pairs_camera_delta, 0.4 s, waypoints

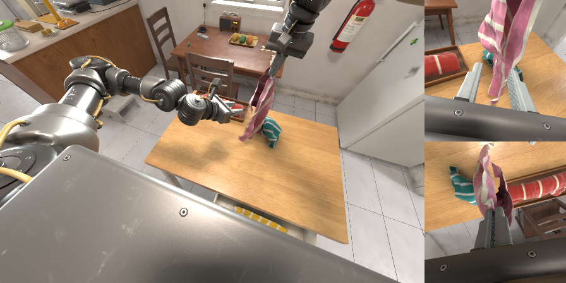R 209 -242 485, -6 42 91, -93 -36 11, 2. L 93 -134 565, 75 -19 64, 56 70 -45, 38. Base. Camera 1521, 0 -54 -84

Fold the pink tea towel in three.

R: position x=+0 y=+0 z=+0 rotation rx=+0.0 ry=+0.1 rz=+0.1 grip=-1 | L: position x=+10 y=+0 z=+0 rotation rx=+0.6 ry=-0.2 rz=-1.8 | base forward=+0 left=+0 turn_left=+0.0
